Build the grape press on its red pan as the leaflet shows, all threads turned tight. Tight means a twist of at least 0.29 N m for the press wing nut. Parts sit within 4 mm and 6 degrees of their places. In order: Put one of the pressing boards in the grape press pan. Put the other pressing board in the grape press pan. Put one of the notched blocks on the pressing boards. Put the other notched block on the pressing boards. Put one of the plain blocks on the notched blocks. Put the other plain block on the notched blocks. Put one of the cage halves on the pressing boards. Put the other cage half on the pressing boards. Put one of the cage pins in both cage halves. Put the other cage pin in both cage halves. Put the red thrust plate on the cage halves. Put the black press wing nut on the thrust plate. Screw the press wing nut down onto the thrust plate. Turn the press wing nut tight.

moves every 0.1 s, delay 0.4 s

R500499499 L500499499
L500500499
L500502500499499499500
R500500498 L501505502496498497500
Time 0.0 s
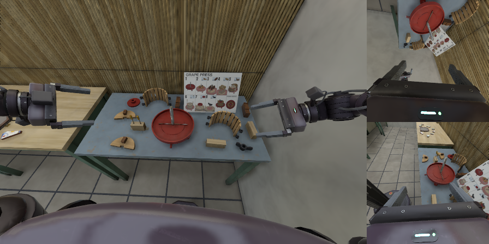C551 R567591326416552519511483598110e632558235 L422574327572552546469465588110e378534214

L502508505493497494500e493510512
L503512508490496492500e490516517
L505516510488495491500e490517520
L508521511485494490500e490517523
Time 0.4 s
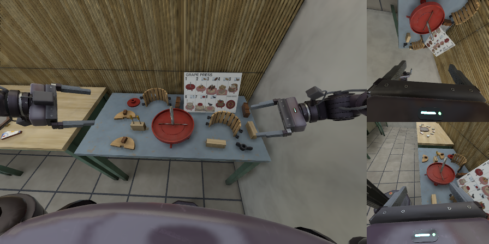C551 R567591326416552518511483598110e632558235 L422575328572552546467466588110e378534214

L511524512481493490500e490518528
L515527513479494491500e490520534
L519531513477494492500e492520538
L522534512474494493500e495516542
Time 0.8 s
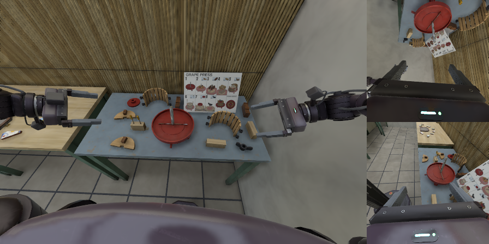C551 R567591326416552518511483598110e632558235 L425583333576549542457490590110e373542223

L525536511472494496500e499514547
L526537509471495499500e502511550
L526536506471495503500e505506552
L524537503471494507500e509502551
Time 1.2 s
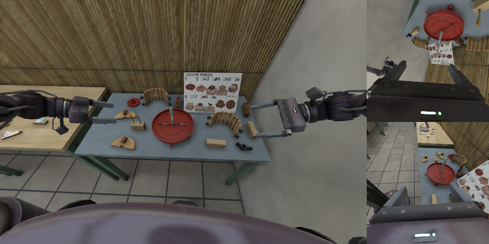C551 R567592326416552518511483598110e632558235 L431595338579552533451523584110e370548234

L519534502472493511500e513497551
L513531502474493515500e518491551
L506527502477492518500e521488547
L499522503480491521500e523484544
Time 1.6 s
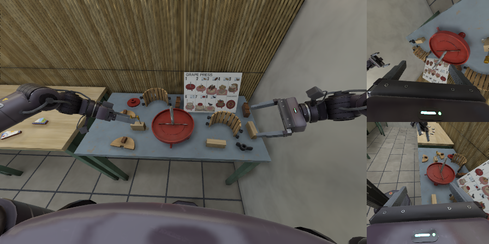C551 R567592326416552518511483598110e632558235 L444614342576564511442558557110e372553260

L492518503483490522500e524481539
L487512505487489523500e527479535
L482506507490489523500e528479531
L480500508493489522500e526479525
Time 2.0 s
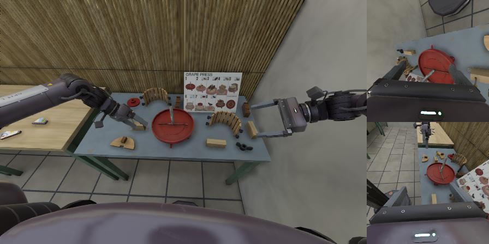C551 R567591325416552518511484598110e632557234 L447624343560580494425558531110e377549276

L479497508496489521500e524480520
L480494509498491519500e523482517
L482492508499492515500e521484514
L485492506500493512500
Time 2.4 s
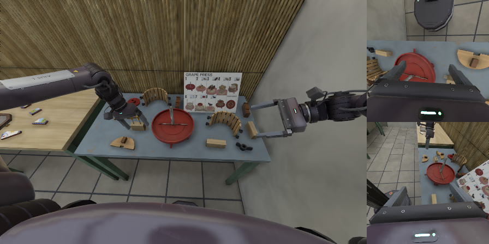C551 R567591325416552518511483598110e632557234 L439629347528595484404529504110e390539293

L488493504500495509500
L493496502500497505500
L497498500500499502500
hold
